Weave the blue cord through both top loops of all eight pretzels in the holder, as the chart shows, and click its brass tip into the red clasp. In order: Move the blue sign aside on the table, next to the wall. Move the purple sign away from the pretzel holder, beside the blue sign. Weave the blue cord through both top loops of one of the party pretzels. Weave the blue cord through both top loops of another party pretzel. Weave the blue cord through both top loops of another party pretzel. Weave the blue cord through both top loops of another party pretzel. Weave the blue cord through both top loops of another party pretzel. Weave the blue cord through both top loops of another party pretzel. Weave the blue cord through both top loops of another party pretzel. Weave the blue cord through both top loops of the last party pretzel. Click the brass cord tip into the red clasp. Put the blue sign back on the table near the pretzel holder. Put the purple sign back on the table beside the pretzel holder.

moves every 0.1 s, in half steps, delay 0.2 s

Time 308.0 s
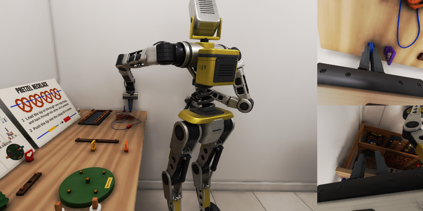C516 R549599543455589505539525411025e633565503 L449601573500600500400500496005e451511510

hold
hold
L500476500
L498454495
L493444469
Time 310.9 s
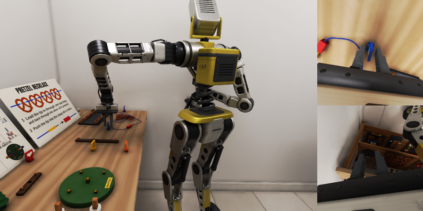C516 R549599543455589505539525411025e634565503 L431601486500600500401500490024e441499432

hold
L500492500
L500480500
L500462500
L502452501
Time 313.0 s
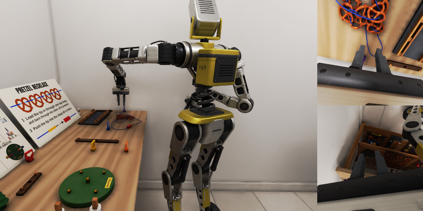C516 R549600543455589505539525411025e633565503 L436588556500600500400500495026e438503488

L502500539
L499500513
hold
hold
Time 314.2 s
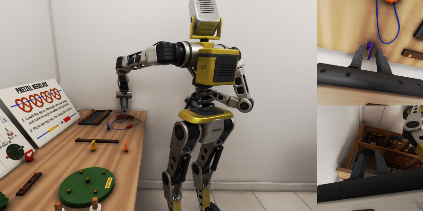C516 R549599543455589505539525411025e633565503 L437599572500600500400500496029e450514508

hold
hold
hold
hold
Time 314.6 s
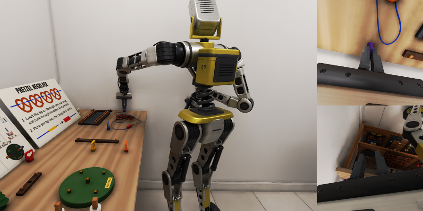C516 R549599543455589505539525411025e633565503 L437601572500600500400500496005e451515508

hold
L500478500
L497456497
L482446476
L466450450e457456446
L452468430501502498500
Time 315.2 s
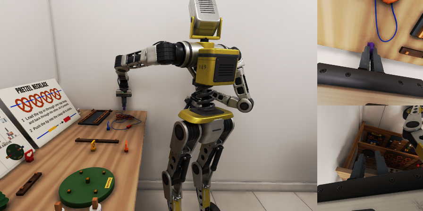C516 R549599543455589505539525411025e633565503 L437595571499600500400499496005e449512507

L447492421
L447516421
L453534432
L473544459
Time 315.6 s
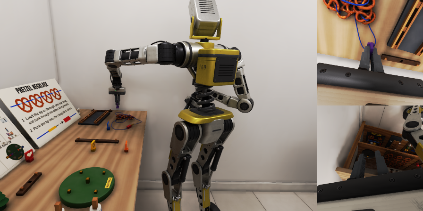C516 R549599543455589505539525411025e633565503 L426590556500600501400500497005e440506493

L491546486
L500536500
L499522502
hold
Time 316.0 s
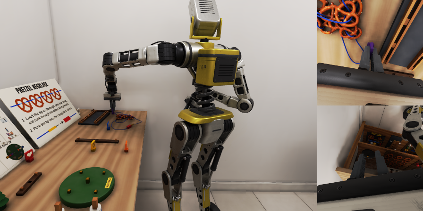C516 R549599543455589505539525411025e633565503 L422599548500600500400500497005e438509486

L500502500500502500521
hold
hold
hold
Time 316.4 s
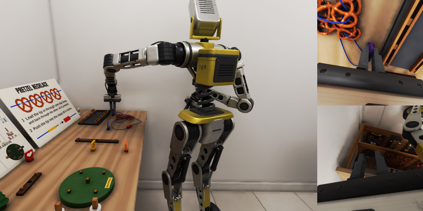C516 R549599543455589505539525411025e633565503 L422601548500600500400500498024e439511488

L500498500
L500492500
L500480500e496484500
L500462500
L502452501
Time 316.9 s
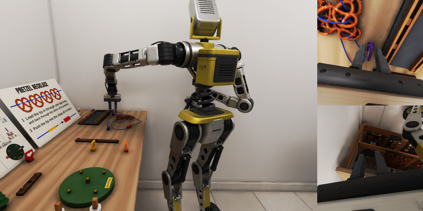C516 R549599543455589505539525411025e633565503 L422600548500600500400500498026e439511487

L500462500
L500474500500500500540
L500468500500500500540
L499450502500498500540
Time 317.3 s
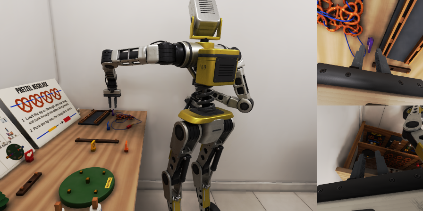C516 R549599543455589505539525411025e633565503 L422591548500600500400500498026e437506485

L500440500500498500519
L500438500
Re501500498 L498446499e497472492
L500460500
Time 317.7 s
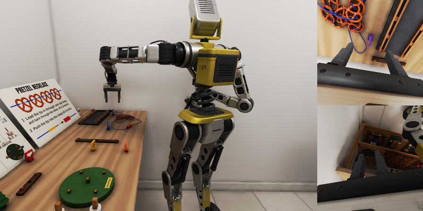C516 R549599543455589505539525411025e633565503 L422580548500600501400500497077e436502482

L500478500
hold
L500500500
hold
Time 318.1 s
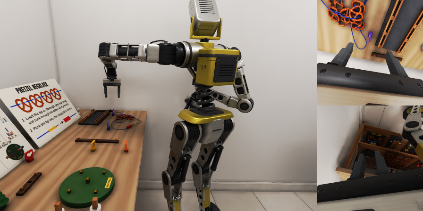C516 R549599543455589505539525411025e633565503 L422573548500600501400500497077e436497480

hold
hold
hold
hold
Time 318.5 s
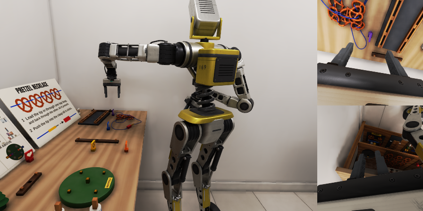C516 R549599543455589505539525411025e633565503 L422573548500600500400500497077e436497480

hold
hold
hold
hold
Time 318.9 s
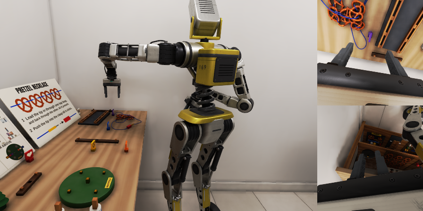C516 R549599543455589505539525411025e633565503 L422573548500600500400500497077e436497480

done
